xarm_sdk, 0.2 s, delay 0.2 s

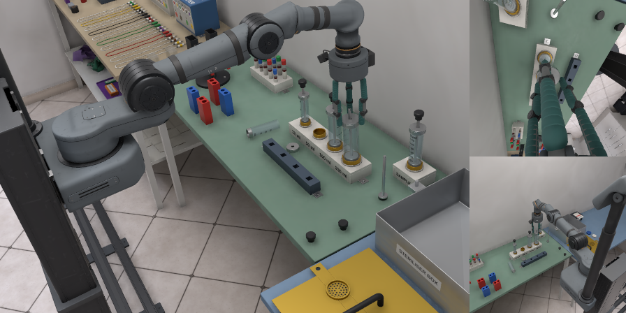R 739 -75 198, 2 -1 -100, -59 -81 0, 52. Base. Camera -50 -1085 1069, 31 73 -60, 87 -48 -13
arm.set_servo_cartesian([739.4, -74.7, 198.1, 179.9, -1.3, -36.1])
arm.set_gripper_position(347)
base.move(0.0, 0.0, 0.0)

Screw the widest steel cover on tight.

arm.set_servo_cartesian([743.8, -75.4, 196.1, 181.8, 0.0, -90.4])
arm.set_gripper_position(284)
base.move(0.0, -0.1, 0.0)
